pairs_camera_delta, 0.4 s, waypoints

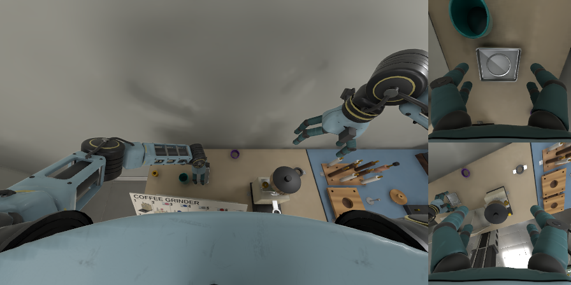R 299 -1 452, 0 47 88, 94 30 -16, 101, tips 19 -59 131, 19 58 131, -19 59 131, -19 -59 131. L -69 150 817, 0 47 88, 9 -88 46, 101, tips 19 58 131, 19 -59 131, -19 -59 131, -19 59 131. Base. Head 0 62. Camera 1592, 0 -47 -88

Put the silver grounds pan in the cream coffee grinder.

R: position x=+0 y=+0 z=+0 grip=+1 thumb thumb_x=+0 thumb_y=+0 thumb_z=+0 index index_x=+0 index_y=+0 index_z=+0 middle middle_x=+0 middle_y=+0 middle_z=+0 ring ring_x=+0 ring_y=+1 ring_z=+0 | L: position x=+0 y=+23 z=+38 rotation rx=-0.3 ry=-0.3 rz=-0.4 grip=-1 thumb thumb_x=+0 thumb_y=+0 thumb_z=+0 index index_x=+0 index_y=+0 index_z=+0 middle middle_x=+0 middle_y=+0 middle_z=+0 ring ring_x=+0 ring_y=+0 ring_z=+0 | base forward=+0 left=+0 turn_left=+0.0 | head pan=-0.1 tilt=+0.0
